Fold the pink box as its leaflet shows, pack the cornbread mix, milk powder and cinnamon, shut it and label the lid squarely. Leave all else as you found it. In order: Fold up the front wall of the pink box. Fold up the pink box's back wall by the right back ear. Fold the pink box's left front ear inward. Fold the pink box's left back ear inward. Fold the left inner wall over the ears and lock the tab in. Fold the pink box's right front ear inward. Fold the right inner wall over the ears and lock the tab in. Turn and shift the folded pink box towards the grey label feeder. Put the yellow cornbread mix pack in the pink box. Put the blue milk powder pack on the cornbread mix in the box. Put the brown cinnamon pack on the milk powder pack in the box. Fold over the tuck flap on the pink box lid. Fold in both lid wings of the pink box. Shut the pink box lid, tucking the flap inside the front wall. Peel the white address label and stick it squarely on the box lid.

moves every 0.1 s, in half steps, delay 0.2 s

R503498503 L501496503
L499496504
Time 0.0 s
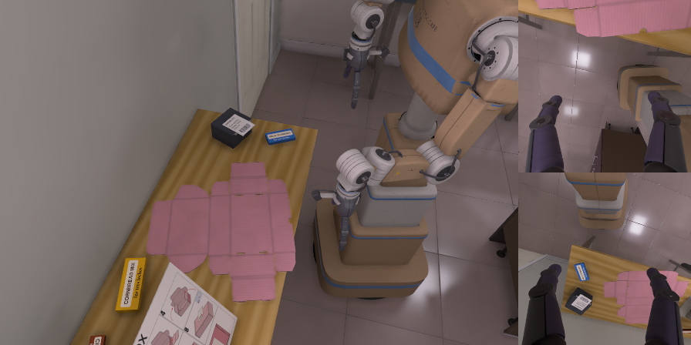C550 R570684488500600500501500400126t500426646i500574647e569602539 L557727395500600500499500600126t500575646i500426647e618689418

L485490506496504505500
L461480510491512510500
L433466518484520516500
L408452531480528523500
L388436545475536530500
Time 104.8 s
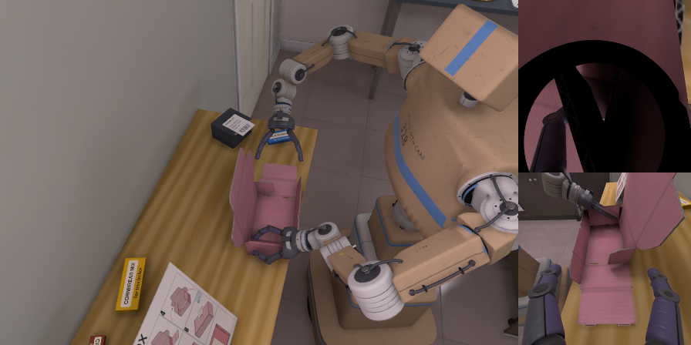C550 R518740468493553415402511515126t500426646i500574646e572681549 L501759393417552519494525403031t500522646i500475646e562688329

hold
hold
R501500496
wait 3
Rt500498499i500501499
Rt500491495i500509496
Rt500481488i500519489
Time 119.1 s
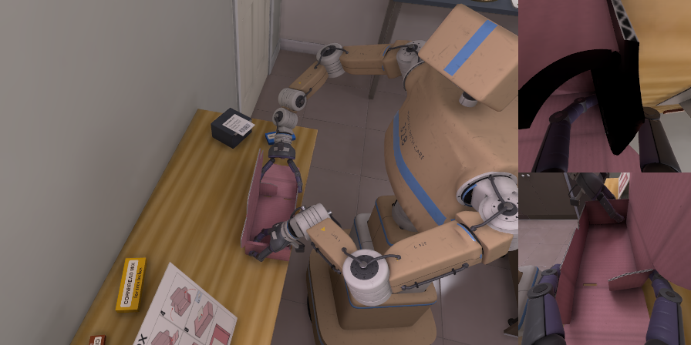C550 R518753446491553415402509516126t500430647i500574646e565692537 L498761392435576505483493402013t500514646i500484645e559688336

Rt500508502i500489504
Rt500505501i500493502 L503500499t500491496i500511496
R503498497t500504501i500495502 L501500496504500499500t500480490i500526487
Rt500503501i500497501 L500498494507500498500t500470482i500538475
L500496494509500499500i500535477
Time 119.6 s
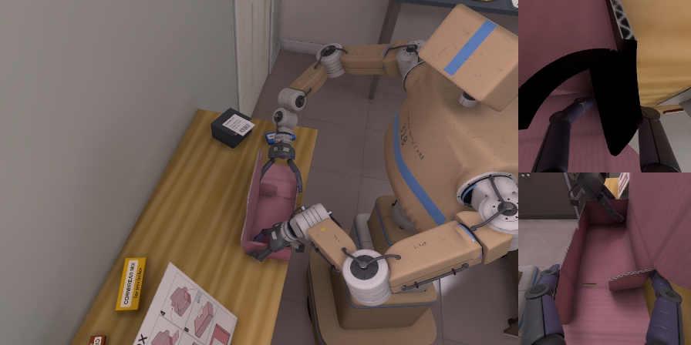C550 R518753446491553415402509516126t500428646i500575645e565692537 L498761391435576506483493402009t500513645i500487644e559688335

Rt500503501i500498501 L501492498511500499500t500479489i500528484
Rt500502501i500498501 L501494496511500497500t500483492i500524488
Ri500499501 L501492496511500497500t500480490i500528484
L503492497511500497500t500478487i500533479
L503494497513500498500t500475485i500537475
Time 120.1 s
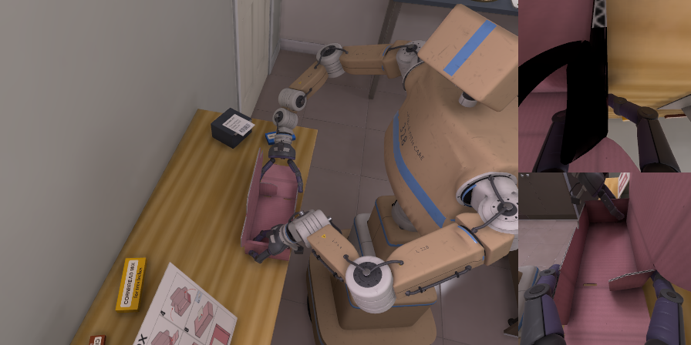C550 R518753445491553415402509516126t500428645i500577645e565692537 L497760390437576512483502401003t500508644i500489644e561687330

L501494496513500498500t500474484i500538473
L501494498511500499500
Ri500499500 L503494499
hold
hold
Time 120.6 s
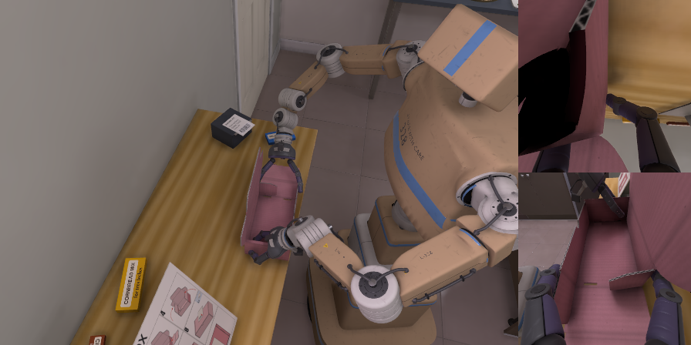C550 R518753445491553415402509516126t500428646i500578645e565692537 L497760390438576520483512402002t500507644i500489644e563688326

hold
Ri500497502 L504502501493500508500t500477486i500536476
Rt500503501i500494502 L505508504486500516500t500482491i500529483
Ri500493503 L504510506483500520500t500487494i500523488
Ri500495502 L503508503483500520500t500490495i500519491
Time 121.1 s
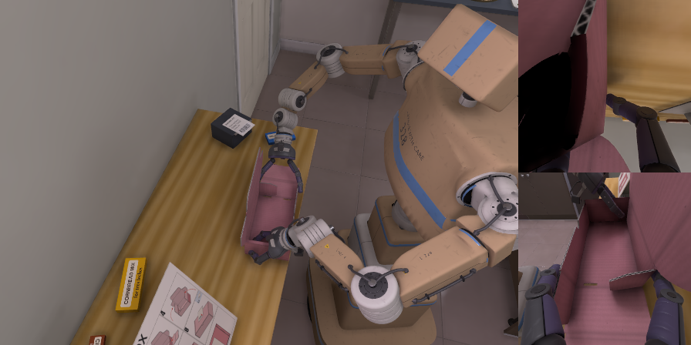C550 R518753445491553415402509516126t500428646i500578645e565692537 L497760390433573516483505402002t500508644i500489644e563689328

Ri500497501 L503506503490500518500t500491496i500516493e494502517
Rt500502501i500498501 L504508499497500516500t500492496i500513494
L504510499499500516500t500493497i500511495
L504510499499500515500i500510496
R501498498 L504512499499502515500t500494498i500509497
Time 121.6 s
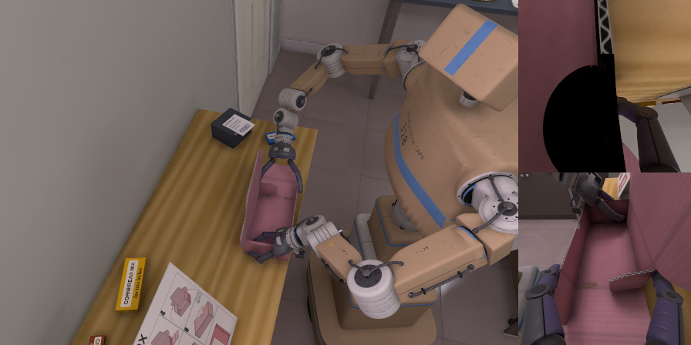C550 R518753445491553415402509516126t500428646i500578645e565692537 L497761391422562510483495402004t500510645i500489644e562689331

L505516497499502516500t500493497i500508497
hold
Li500507497
Ri500495502
Rt500504501i500494502 L505518497496502511500
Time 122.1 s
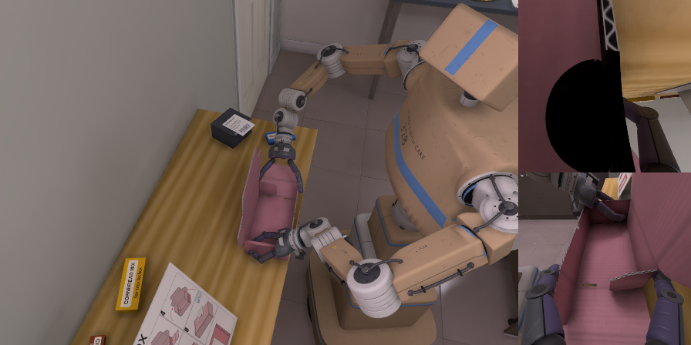C550 R518753445491553415402509516126t500427646i500579644e565692537 L497761391420558511484495401004t500510645i500489644e562689331

Ri500493503
Rt500505501i500491503
Rt500504501 Lt500494498
R503498499t500501500i500497501
R505498497t500499500i500502499
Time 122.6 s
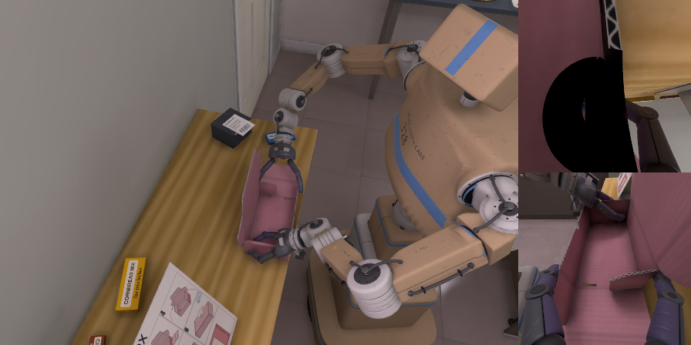C550 R518753445491553416402509517126t500427645i500577644e565692537 L497761391419558511484496401005t500510645i500489644e562689331

hold
hold
L506520496
Rt500501501 L506522496
Ri500497502 L506524496
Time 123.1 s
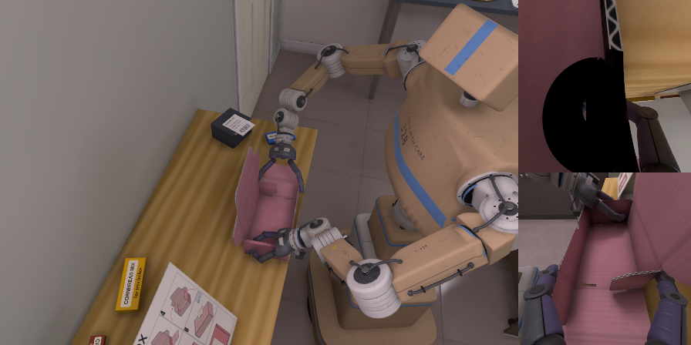C550 R518754445491553416402509517126t500424645i500582642e565692537 L497761391419558511484496401005t500510645i500488644e562689331

Rt500502501i500496502 L506526496
Rt500502501i500495502
Rt500509504i500485506
Rt500517505i500475508
Rt500523506i500465509
Rt500521505i500470507
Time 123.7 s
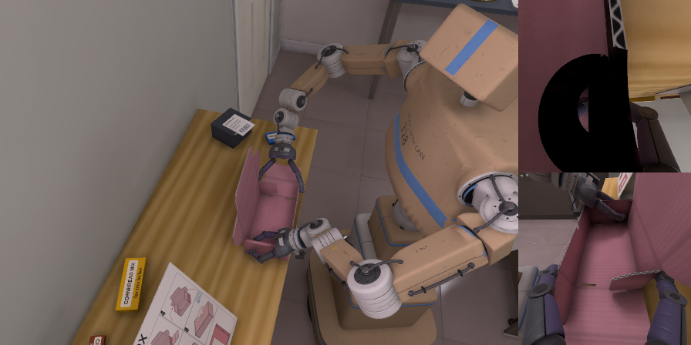C550 R518753446491553415402510516126t500427646i500577644e565692537 L497761391419558511484497401005t500510645i500488644e562690331

Rt500519503i500473507
Rt500514503i500481506
Rt500510502i500487505
Rt500505502i500492504 L508524496
Rt500504501i500494503 L508516496
